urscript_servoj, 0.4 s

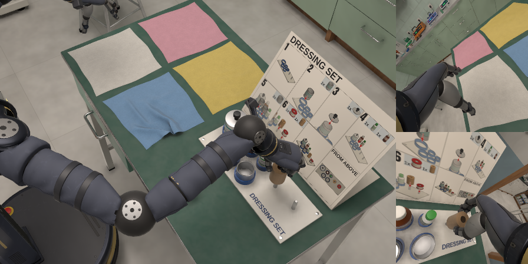R joints 68 65 -56 70 -126 70 -141, 618 -576 932, -1 0 -100, 82 -57 -1, 36, tips 15 19 125, 24 69 125, 6 71 126, -10 43 56, -22 42 51. L joints 66 45 -53 123 50 -100 60, 513 173 977, 0 0 -100, -100 0 0, 96, tips 15 12 123, 21 -106 124, 4 -106 125, -13 -107 122, -28 -104 102. Torso joints 629. Base. Camera 99 -890 1895, 35 46 -82, 79 -61 0
servoj([1.1882, 1.1332, -0.9857, 1.2233, -2.1918, 1.2208, -2.4690]) # right
rq_move(159) # right
set_thumb([0.015, 0.019, 0.125]) # right
set_index([0.024, 0.069, 0.125]) # right
set_middle([0.006, 0.071, 0.126]) # right
set_ring([-0.010, 0.043, 0.056]) # right
set_little([-0.022, 0.042, 0.051]) # right
servoj([1.1517, 0.7856, -0.9191, 2.1413, 0.8811, -1.7394, 1.0497]) # left
rq_move(0) # left
set_thumb([0.015, 0.012, 0.123]) # left
set_index([0.021, -0.106, 0.124]) # left
set_middle([0.004, -0.106, 0.125]) # left
set_ring([-0.013, -0.107, 0.122]) # left
set_little([-0.028, -0.104, 0.102]) # left
set_torso([0.629])
set_base([0.000, 0.000, 0.0000])

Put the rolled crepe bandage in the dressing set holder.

servoj([1.1847, 1.1297, -0.9877, 1.2194, -2.1972, 1.2125, -2.4654]) # right
rq_move(198) # right
set_thumb([0.014, 0.034, 0.122]) # right
set_index([0.023, 0.062, 0.123]) # right
set_middle([0.006, 0.064, 0.123]) # right
set_ring([-0.010, 0.042, 0.056]) # right
